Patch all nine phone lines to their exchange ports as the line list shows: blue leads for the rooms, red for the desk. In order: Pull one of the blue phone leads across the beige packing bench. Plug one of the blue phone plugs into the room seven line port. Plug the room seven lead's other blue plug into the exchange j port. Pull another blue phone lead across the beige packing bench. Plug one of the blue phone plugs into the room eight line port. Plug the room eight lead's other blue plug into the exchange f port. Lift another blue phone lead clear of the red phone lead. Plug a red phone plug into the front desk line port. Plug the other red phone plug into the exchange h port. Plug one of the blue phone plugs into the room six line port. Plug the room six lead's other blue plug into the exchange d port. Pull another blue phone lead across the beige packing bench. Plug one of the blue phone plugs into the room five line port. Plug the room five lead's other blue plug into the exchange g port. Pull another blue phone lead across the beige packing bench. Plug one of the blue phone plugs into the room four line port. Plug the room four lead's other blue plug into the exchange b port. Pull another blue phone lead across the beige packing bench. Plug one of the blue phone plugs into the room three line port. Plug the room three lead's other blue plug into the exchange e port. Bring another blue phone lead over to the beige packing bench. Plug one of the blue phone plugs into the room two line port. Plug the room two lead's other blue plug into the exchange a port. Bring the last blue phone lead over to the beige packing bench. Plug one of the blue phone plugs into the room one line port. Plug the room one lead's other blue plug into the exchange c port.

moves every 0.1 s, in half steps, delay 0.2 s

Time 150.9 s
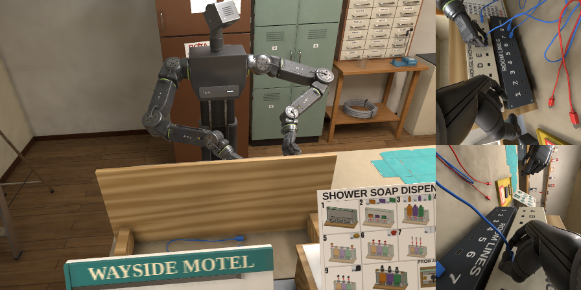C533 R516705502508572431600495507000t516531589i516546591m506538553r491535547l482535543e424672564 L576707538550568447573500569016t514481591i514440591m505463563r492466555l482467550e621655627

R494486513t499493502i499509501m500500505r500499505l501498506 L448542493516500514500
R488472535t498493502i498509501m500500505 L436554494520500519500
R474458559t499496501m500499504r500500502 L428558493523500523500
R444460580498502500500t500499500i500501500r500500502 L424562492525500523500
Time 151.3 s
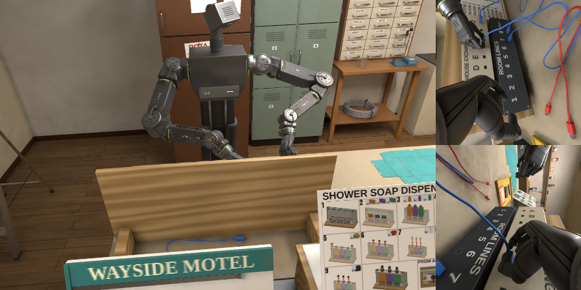C533 R516704503508572431600495506007t515526590i515553591m506538559r491534553l482533548e422672564 L570713536546575452572499569016t514481591i514440591m505463563r492466555l482467550e618662623

R408476591498502502500t500498500i500501500l500500501 L422564492525500525500
R376494587498504502500t500496500i500503500r500500502 L423562490523500523500
R357502577500504502500r500500501 L427560491523500523500
R347504563500504502500 L440550492520502519500
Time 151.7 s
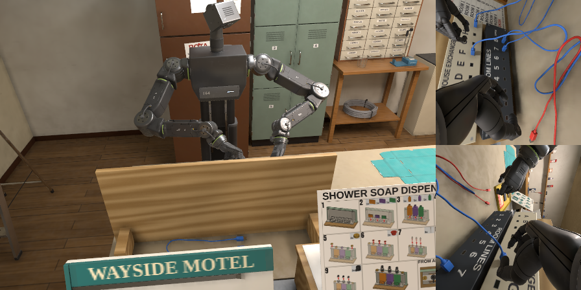C533 R505699516507571430600495505011t514523591i514556592m506537562r492534555l482533550e407672572 L558724535534587465572500569016t514481591i514440591m505463563r492466555l482467550e611672616

R344504553498504504500 L456536496514502514500
R341504546498506504500 L474520499507500509500
R341504542498506504500
R338504534498506504500
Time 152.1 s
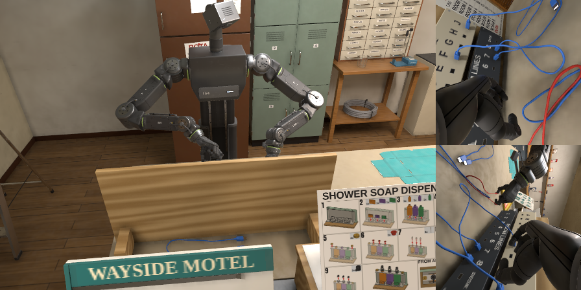C533 R479699526505570429600496503016t514520591i514559592m506537562r492534555l482533550e384665588 L547733533525593474573500568016t514481591i514440591m505463563r492466555l482467550e606678611

R337506526
R339506510498504504500
R345504495498506504500
R371502484
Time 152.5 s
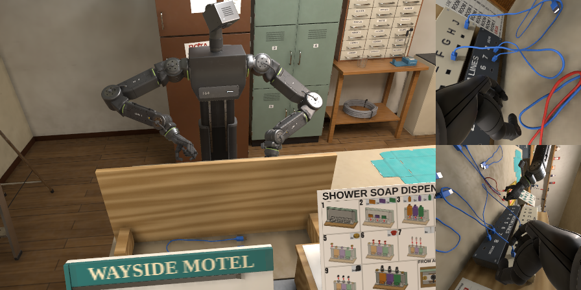C533 R452700531502569428600498500016t514520591i514559592m506537562r492534555l482533550e370649607 L546734533524594475573500569016t514481591i514440591m505463563r492466555l482467550e606678611

R404500480498506502500
R443498485
R473498493
hold
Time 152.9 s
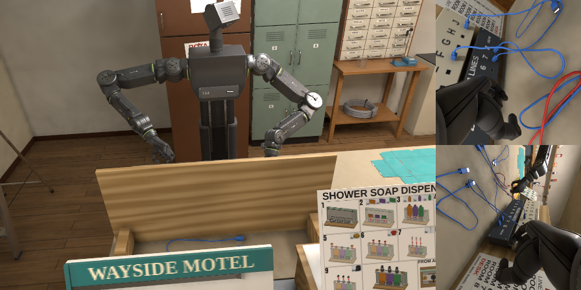C533 R430701529499568427600499498016t514520591i514559592m506537562r492534555l482533550e367641614 L546734533524594475573500569016t514481591i514440591m505463563r492466555l482467550e606678611

hold
hold
hold
hold
hold
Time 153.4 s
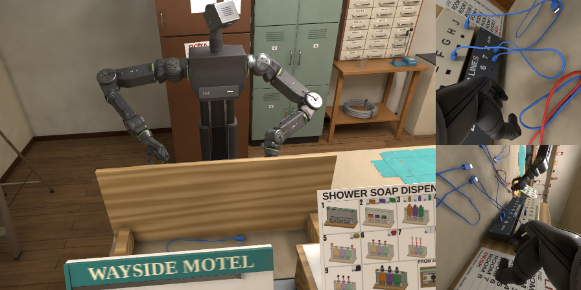C533 R428701528498568427600500497016t514520591i514559592m506537562r492534555l482533550e367641615 L546734533524594475573500569016t514481591i514440591m505463563r492466555l482467550e606678611

R504500502 L504500502
hold
hold
hold
L499506504500502500500t500499500i500501500
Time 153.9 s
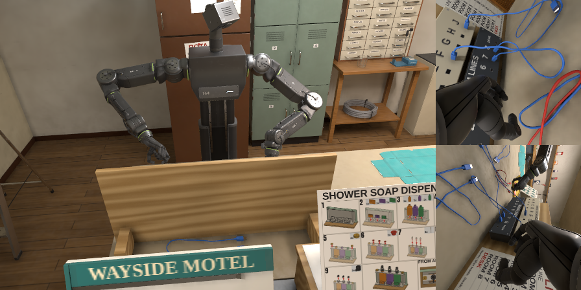C533 R429701528498568427600500497016t514520591i514559592m506537562r492534555l482533550e367641615 L547734533524594475573500569016t514481591i514440591m505463563r492466555l482467550e606678611

L498516504500504500500t500498499i500502499
L497530508502506500500t501490497i501509497m500500498r500500498l500499498
L497540508t500497500i500502500m500500499r500499500l500499500
L499542508500504500500t501493498i501507498m500500499r500500499l500500499
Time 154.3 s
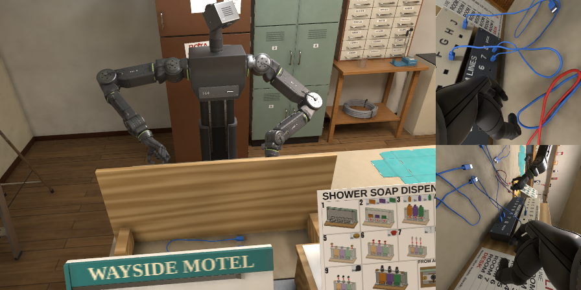C533 R429701528498568427600500497016t514520591i514559592m506537562r492534555l482533550e367641615 L546736534523594475574500567012t514478590i514443590m505463562r492466555l482467550e606679611

L499538504t500503501i500498502m500500501r500500501l500500501
L500528502t500500499i500503500
L500518502t500503502i499497502
L500508502t500502501
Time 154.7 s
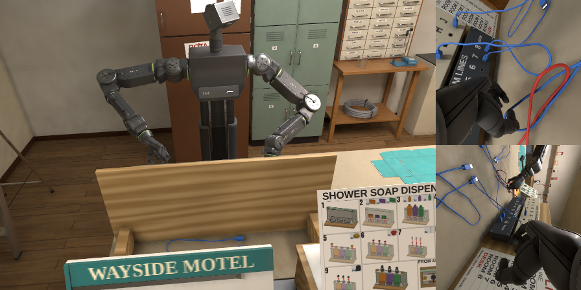C533 R429701528498568427600500497016t514520591i514559592m506537562r492534555l482533550e367641615 L546743534523594475575500566008t514475589i515446591m505464562r492466555l482467550e604681612

hold
Li500499500
Lt500497500i500503500
Lt500495500i500505500
hold
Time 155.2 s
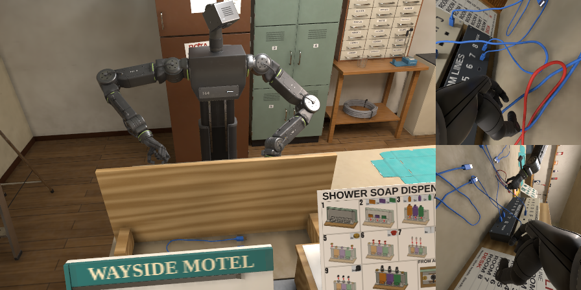C533 R429701528498568427600500497016t514520591i514559592m506537562r492534555l482533550e367641615 L546744534523594475575500566010t514477590i514445592m505464562r492466555l482467550e604682612

Li501505500
Li501505500
Lt500499500i501505500
Lt500498500i500505500
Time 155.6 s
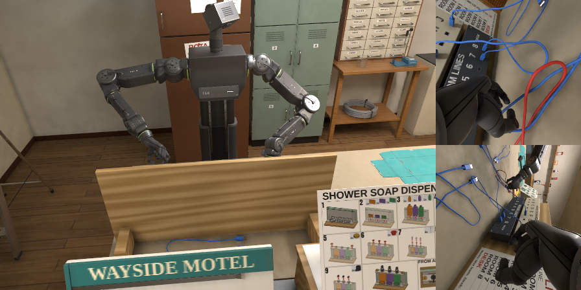C533 R429701528498568427600500497016t514520591i514559592m506537562r492534555l482533550e367641615 L546744534523594475575500566002t514472590i515451592m505464562r492466555l482467550e604682612

Lt500497500i500505499
Lt500496500i500505499
Lt500496500i501505499
Lt500496500
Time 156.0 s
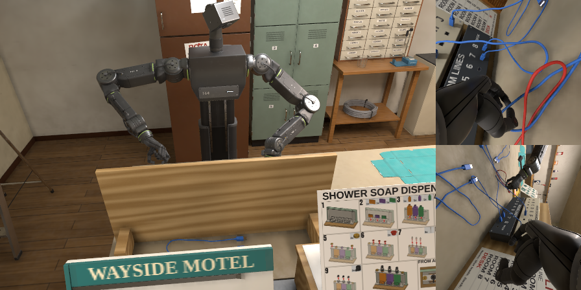C533 R429701528498568427600500497016t514520591i514559592m506537562r492534555l482533550e367641615 L546744534523594475575500566000t514469591i516456593m505464562r492466555l482467550e604682612

Lt500495499i501505498
Lt501491495i502509494m500500499r500500499l500500499
Lt503483489i504516487m500500497r500500497l500500498
Lt504477483i506521481
Li505521482m500500497l501500498
Lt503479485i505520483m500500497r500500498l501499498
Li505520484r500500498
Lm500500497r500500498l500500498
Lr500500498l500500498
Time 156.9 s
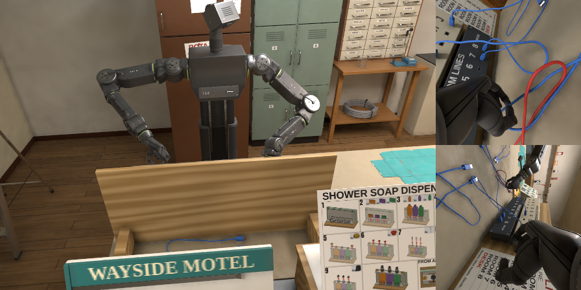C533 R429701528498568427600500497016t514520591i514559592m506537562r492534555l482533550e367641615 L546744534523594475575500566000t515467590i516457591m505463557r492466551l482466546e604682612

Lm500500497r500500498
L500490502r500500498l500500498
L500476502r500499498
L500452502500500502500m500499499l500499498
L500428502499500504500m500499499
L499402504499498510500r499499499
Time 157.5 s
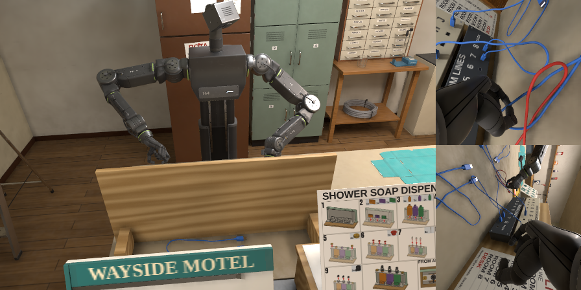C533 R429701528498568427600500497016t514520591i514559592m506537562r492534555l482533550e367641615 L546742534523594475575500566000t515467590i516457591m505463554r492466548l482466544e605680612

L498382504498496516500
L495370505497494522500e536442501
L496364503497494526500r500499499e536440503
L495362505496494528500
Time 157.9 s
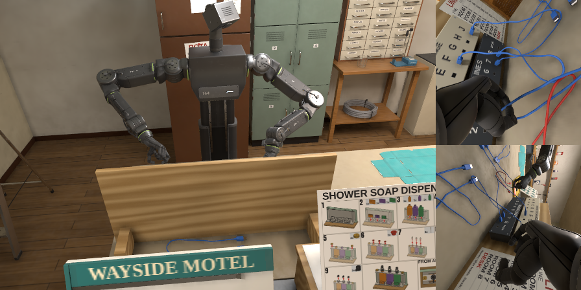C533 R429701528498568427600500497016t514520591i514559592m506537562r492534555l482533550e367641615 L545725535517595474574505567000t515467589i516457591m505462553r491465547l482465543e610673612

L495362505496494528500
L493364505496494528500
L493366505496494528500
L493368505495494526500
